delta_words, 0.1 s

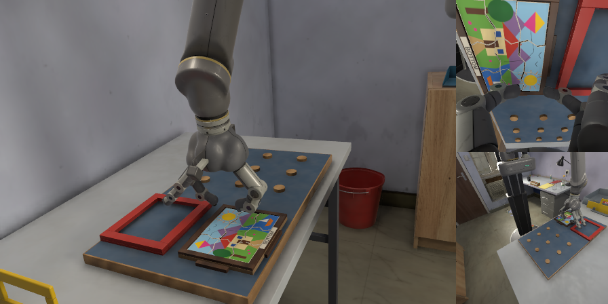R -36 364 674, 4 99 16, -89 -4 46, 40, tips 0 -33 158, 30 122 159, 0 31 160, -30 123 159. Base. Camera 1182, -3 35 94, 100 9 0

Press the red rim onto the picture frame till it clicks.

R left 18 up 14 away 2 tipnear 1 cw 10 tipleft 1 open 1t500500500i500503497m500499500r500502498 B500500500
